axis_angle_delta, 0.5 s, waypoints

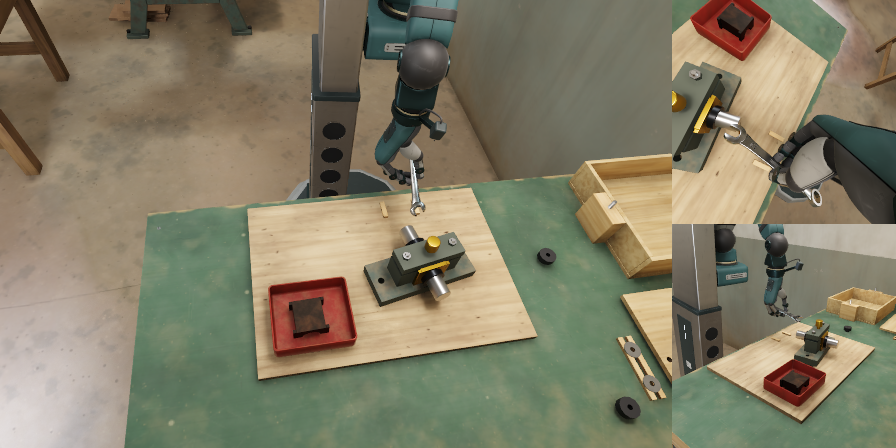R 32 -435 117, 60 -6 -80, -79 8 -60, 8, tips 15 35 125, 21 58 126, 4 59 125. Base. Camera -180 -971 725, 8 57 -82, 100 -4 7

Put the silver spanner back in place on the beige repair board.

position: -0.2 0.0 -0.7; rotation: 0.43 0.03 -0.90 25.8; gripper: 0.0; thumb: 0.2 2.1 -0.7; index: -0.1 -1.5 -0.6; middle: 0.0 -0.6 -0.3
base: 0.0 0.0 0.0
